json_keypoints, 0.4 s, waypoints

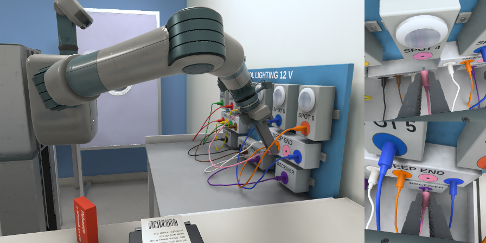R 717 -268 150, 50 0 -86, -1 -100 0, 14. L 719 -69 244, 50 -8 -86, -1 -100 9, 14. Base. Camera 259 -982 388, 21 96 -18, 98 -21 0
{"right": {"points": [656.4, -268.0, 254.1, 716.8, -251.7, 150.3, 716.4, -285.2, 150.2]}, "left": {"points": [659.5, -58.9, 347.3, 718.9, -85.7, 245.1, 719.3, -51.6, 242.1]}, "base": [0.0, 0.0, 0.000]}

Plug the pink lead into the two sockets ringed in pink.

{"right": {"points": [688.7, -268.8, 252.2, 751.2, -259.0, 149.8, 750.9, -279.4, 149.7]}, "left": {"points": [689.8, -60.0, 344.7, 752.4, -79.5, 243.7, 752.7, -59.5, 242.0]}, "base": [0.1, 0.0, 0.000]}
